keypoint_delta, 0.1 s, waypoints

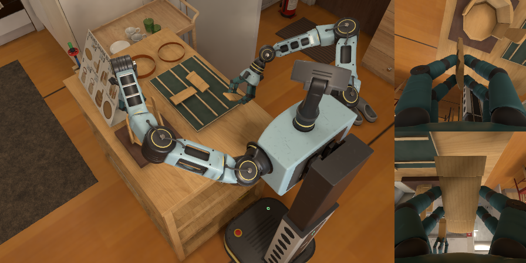R 125 1114 949, -54 74 -41, 60 0 -80, 51, tips 19 -33 131, 19 34 131, -19 33 131, -19 -33 131. L -288 985 789, -2 100 -4, 56 4 82, 4, tips 19 10 131, 19 -10 130, -19 -9 131, -19 10 130. Base. Camera 1328, -4 82 57, 100 5 0

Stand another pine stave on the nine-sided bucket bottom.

R499500501510501488493501512t500504500i500493499m500494499r500506499 L480551505498499496503500503t500487495i500524486m500525486r500477487 B500500500
